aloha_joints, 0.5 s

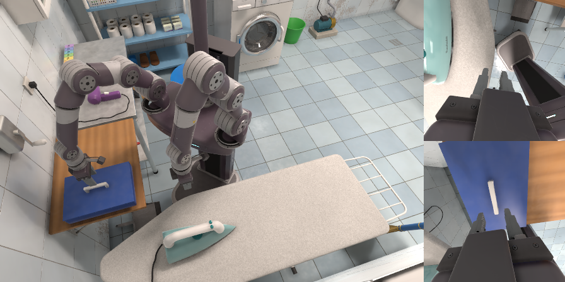R joints 11 33 17 99 1 29 33, 458 -267 159, 2 0 -100, -70 -71 -1, 44. L joints -16 12 9 138 -1 21 -28, 303 120 221, 0 0 -100, -70 -72 0, 28. Torso joints 750. Base. Camera 612 430 1118, -49 -29 -82, -49 87 -2
[-0.278, 0.201, 0.164, 2.409, -0.012, 0.366, -0.485, 0.30, 0.196, 0.584, 0.301, 1.727, 0.010, 0.508, 0.571, 0.47, 0.750, 0.000, 0.000, 0.000]

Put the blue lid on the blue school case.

[-0.277, 0.203, 0.164, 2.406, -0.011, 0.366, -0.486, 0.30, 0.151, 0.436, 0.288, 1.833, 0.009, 0.570, 0.617, 0.47, 0.750, 0.000, 0.000, 0.000]
